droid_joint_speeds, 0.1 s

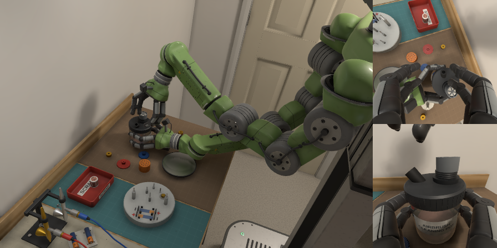R joints -36 -1 39 46 82 44 -11, 678 45 51, 99 -4 -12, -4 -100 0, 73, tips 18 -44 146, 18 45 146, -18 46 146, -18 -45 146. L joints -21 25 56 37 102 139 -63, 639 89 164, 25 32 -91, 92 -38 12, 58, tips 18 37 146, 18 -37 147, -18 -37 147, -18 37 146. Torso joints 643. Base. Camera 264 901 828, 20 -77 -60, -93 -34 12

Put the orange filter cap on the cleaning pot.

[0.00, 0.00, 0.00, 0.00, 0.00, 0.00, 0.00, 0.54, 0.000, 0.000, 0.000, 0.000, 0.000, 0.000, 0.000, 0.000, 0.000, 0.000, 0.000, 0.000, 0.39, -0.29, 0.16, 0.12, 0.32, 0.34, -0.03, 0.54, 0.000, 0.000, 0.000, 0.000, 0.000, 0.000, 0.000, 0.000, 0.000, 0.000, 0.000, 0.000, 0.000, 0.000, 0.000, 0.00]
